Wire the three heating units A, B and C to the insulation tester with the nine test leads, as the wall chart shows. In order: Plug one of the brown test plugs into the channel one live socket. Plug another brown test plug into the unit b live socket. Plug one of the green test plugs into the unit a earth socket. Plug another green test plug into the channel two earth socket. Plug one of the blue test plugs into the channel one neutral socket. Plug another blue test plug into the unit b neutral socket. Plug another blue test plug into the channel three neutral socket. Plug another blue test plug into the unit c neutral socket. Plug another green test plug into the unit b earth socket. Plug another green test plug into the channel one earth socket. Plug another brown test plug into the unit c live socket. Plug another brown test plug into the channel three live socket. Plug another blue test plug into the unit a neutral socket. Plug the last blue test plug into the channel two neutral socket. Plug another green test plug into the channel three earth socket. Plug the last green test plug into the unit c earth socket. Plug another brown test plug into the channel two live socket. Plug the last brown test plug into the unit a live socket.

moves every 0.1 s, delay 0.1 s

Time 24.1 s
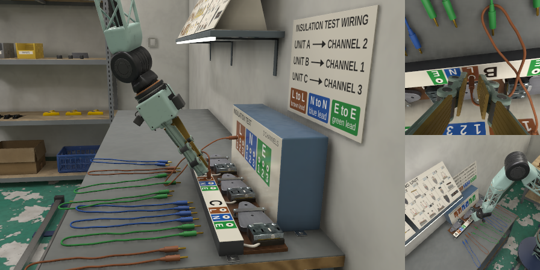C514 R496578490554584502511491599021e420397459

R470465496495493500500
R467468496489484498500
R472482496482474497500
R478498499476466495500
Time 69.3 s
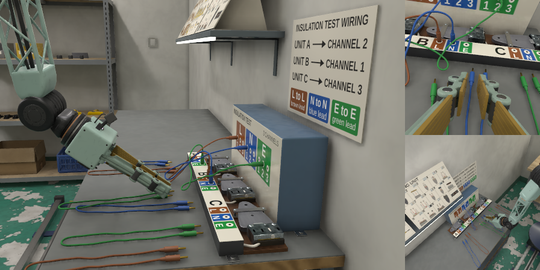C514 R472584461580560508510500401020e393420424

R520510502
R518514502
R511516501
R505513501500499500480
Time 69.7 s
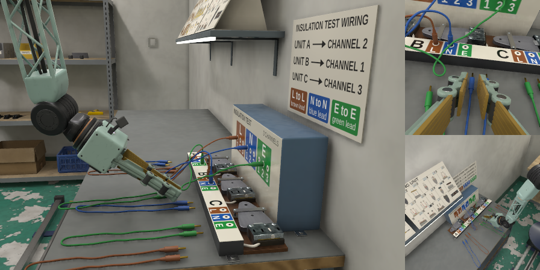C514 R479588462579560508510500400020e398424424

R500506500
hold
hold
hold
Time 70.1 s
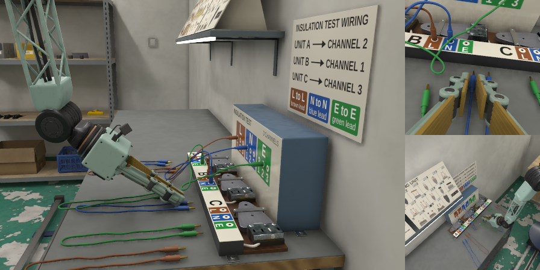C514 R480592463579560509511500401011e400427425

hold
R500499500
R500490500
R499477500
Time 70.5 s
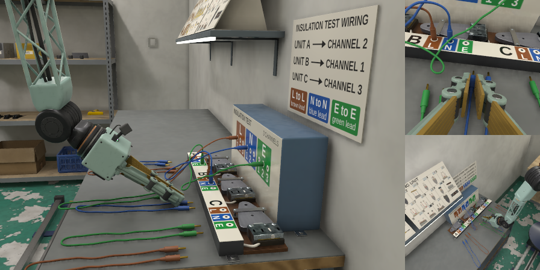C514 R480591462579560509511500401010e400427425

R495462500
R493451501500500501500
R493446502500499501500
R499446505
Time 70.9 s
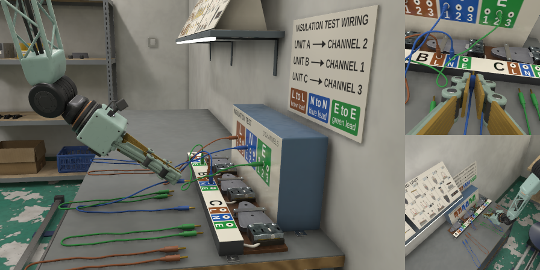C514 R478573463579561510512500401010e396414418

R515452509
R532461513500499499500
R546475516
R550487516501498499500
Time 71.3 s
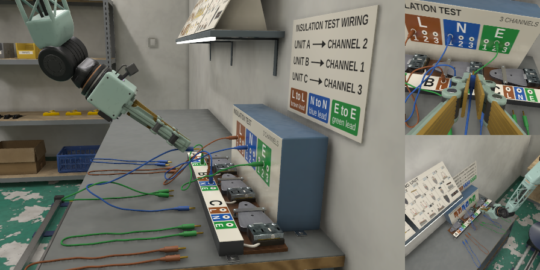C514 R487554467579561510513500401010e395399408

R548502513
R543513509
R538521507
R534523505
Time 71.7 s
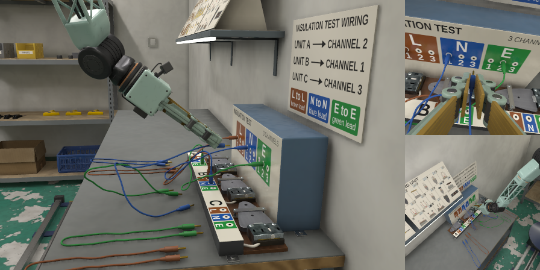C514 R506556472578561510513500401010e406404406

R529517504
R523509503
R512503501
hold
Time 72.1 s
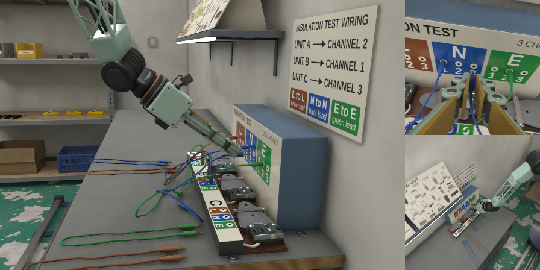C514 R518562474579561511514500401010e415413408

R500501500
hold
hold
hold
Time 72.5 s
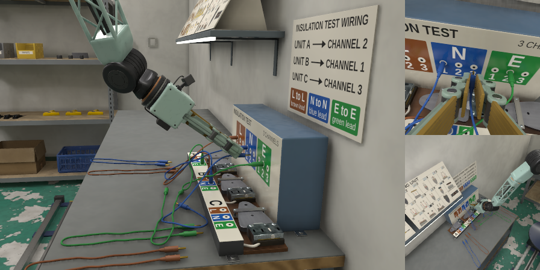C514 R518562474579560512514500401010e416413408

hold
R502500500500500498500
R504500500500499497500
R506500502
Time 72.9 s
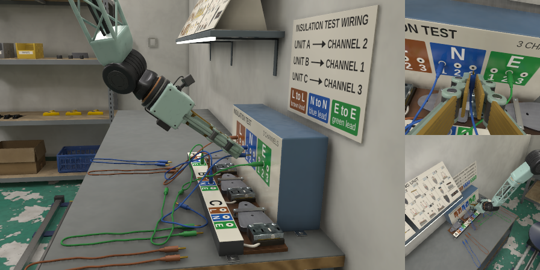C514 R519562473580559512514500401010e416414408

R507499503
R509499502
R511500501
R512501502
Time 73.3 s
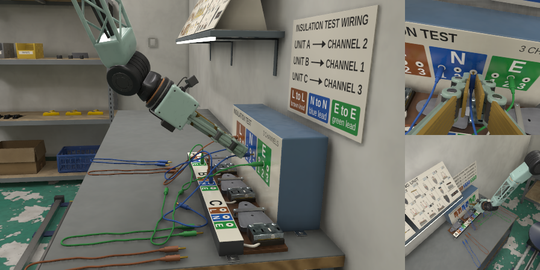C514 R522562474580559512515500401010e418415408

R515501502
R515501503
R517502503
hold
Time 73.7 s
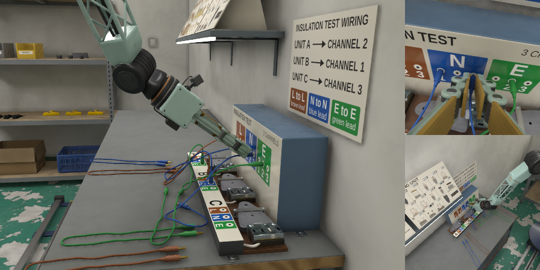C514 R524562475579560512515500401011e419416407

R511502502
R503500501
R497499500
R496499499
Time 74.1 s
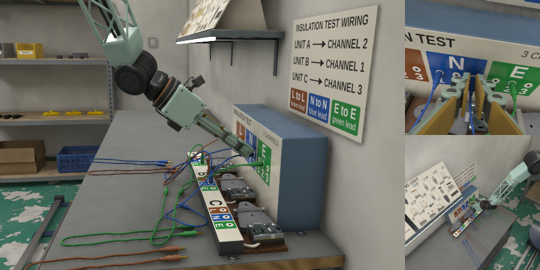C514 R525562475580559513515500401010e420416407

hold
hold
R503500500
R508501501
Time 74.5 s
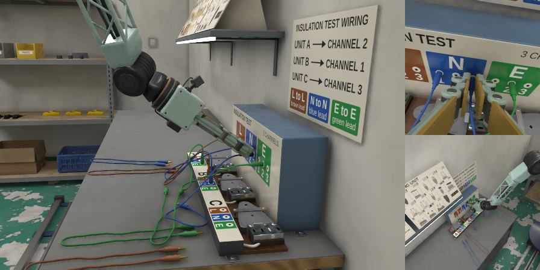C514 R525562475580558512515500401010e420416408

R511502502
R512502502
R511502502
hold
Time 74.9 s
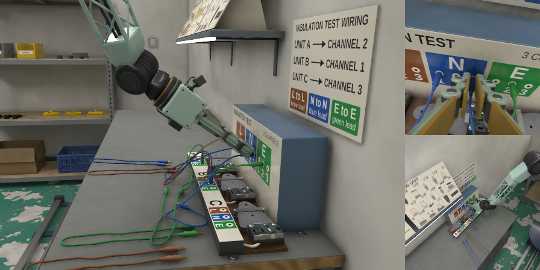C514 R526562475579560512515500401010e420417407

R506500502
R502499501
R501499500
R502499500
